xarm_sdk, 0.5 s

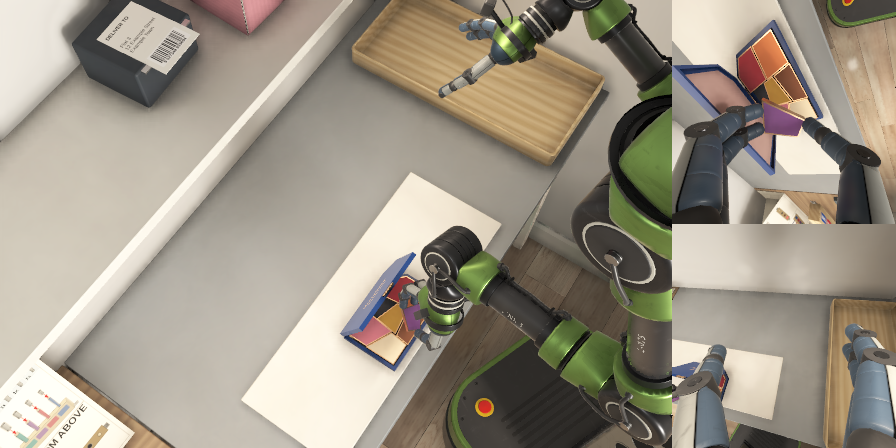R 568 19 356, 56 44 -70, 57 -82 -7, 126, tips 0 -75 146, 12 74 147, -12 74 147. L 286 308 120, 32 12 -94, -92 28 -27, 42, tips 0 29 145, 12 -30 146, -12 -29 146. Base. Camera -38 660 1457, 38 -23 -90, -56 -82 -3
right.set_servo_cartesian([568.1, 19.3, 355.7, -174.7, -45.2, 31.1])
right.set_gripper_position(850)
right.move_thumb(0.0, -74.9, 145.6)
right.move_index(11.5, 73.6, 146.7)
right.move_middle(-11.5, 73.6, 146.7)
left.set_servo_cartesian([285.6, 308.5, 120.3, -163.8, 11.8, -103.8])
left.set_gripper_position(280)
left.move_thumb(0.0, 29.1, 145.4)
left.move_index(11.5, -30.2, 146.5)
left.move_middle(-11.5, -28.8, 146.4)
base.move(0.0, 0.0, 0.0)

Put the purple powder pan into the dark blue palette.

right.set_servo_cartesian([568.3, 19.4, 355.4, -174.7, -45.2, 31.2])
left.set_servo_cartesian([317.4, 305.0, 109.7, -159.9, 11.0, -97.3])
left.set_gripper_position(180)
left.move_thumb(0.0, 22.3, 143.7)
left.move_index(11.5, -24.8, 145.4)
left.move_middle(-11.5, -23.6, 145.4)
base.move(-0.2, 0.0, 0.0)
